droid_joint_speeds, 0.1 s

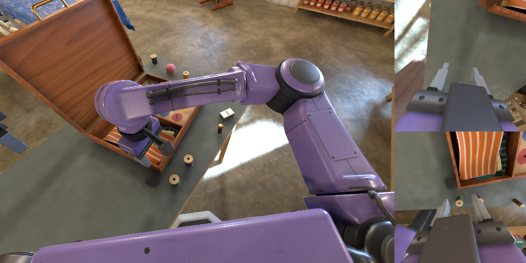R joints 99 4 94 102 -43 -113 78, 333 99 155, 0 0 -100, 85 -53 0, 54. L joints 149 90 43 102 -36 -136 33, 406 497 162, -9 0 -100, -50 -86 4, 54. Torso joints 681. Base. Camera 119 -8 583, 53 -7 -84, -12 -99 0

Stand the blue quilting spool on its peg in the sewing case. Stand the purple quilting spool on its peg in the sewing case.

[-0.01, 0.14, -0.02, 0.14, -0.02, 0.03, -0.02, 0.42, -0.14, -0.24, -0.11, -0.46, 0.01, 0.25, 0.20, 0.42, 0.000, 0.000, 0.000, 0.00]
